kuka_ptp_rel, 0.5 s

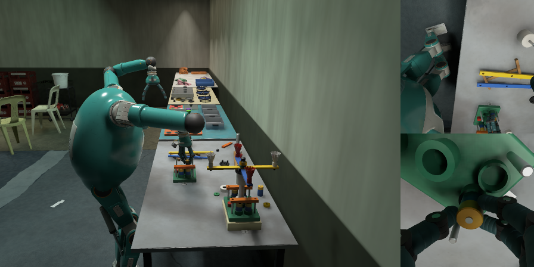R joints 83 64 -79 133 70 -84 -21, 362 -175 866, 14 -8 -99, -34 93 -12, 17, tips 0 -16 145, 12 18 146, -12 18 146. L joints 113 112 -75 120 -53 96 23, 316 347 1133, 1 -20 -98, 97 -25 6, 126, tips 0 75 145, 12 -74 147, -12 -74 147. Torso joints 464. Base. Camera -191 -1666 1506, 37 88 -29, 92 -38 1

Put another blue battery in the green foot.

R: PTP_REL {A1 1.24, A2 0.79, A3 1.10, A4 0.67, A5 2.09, A6 -0.76, A7 -0.19}
R: GRIP(28.5)
R: SET_thumb({thumb_x 0.0, thumb_y -25.0, thumb_z 7.4})
R: SET_index({index_x 0.0, index_y 22.2, index_z 5.9})
R: SET_middle({middle_x 0.0, middle_y 22.0, middle_z 6.0})
